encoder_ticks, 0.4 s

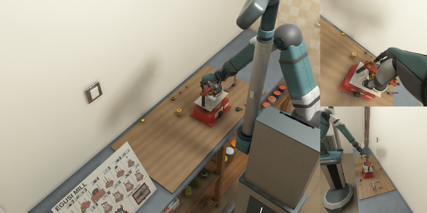R joints -82 21 124 -2 0, 114 502 248, 0 0 -100, 14 99 0, 44, tips 16 8 124, 15 92 125, 6 43 74. Torso joints 739. Base. Camera -890 -193 1378, 48 52 -71, 67 -74 -8
1113,2287,3460,2022,2048,44,16,8,124,15,92,125,6,43,74,739,0,0,2048

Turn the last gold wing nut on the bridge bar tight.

1120,2266,3494,2012,2047,41,16,9,124,14,85,125,6,43,74,739,0,0,2048
